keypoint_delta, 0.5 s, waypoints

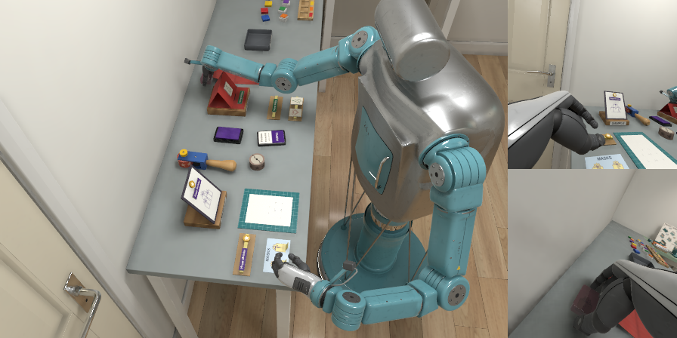R -246 1137 1379, -29 96 6, 18 0 98, 37, tips 15 11 125, 15 82 125, 6 43 74. L 32 1033 521, -18 54 82, 96 29 2, 6, tips 15 -32 125, 16 -62 125, 6 -44 75. Base. Camera 1157, -4 78 62, 100 5 0

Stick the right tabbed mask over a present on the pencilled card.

R500500500505500523496501476t500511499i500487499m500500499 L500500500496499500504501500t500500500i500500500m500500500 B500500500
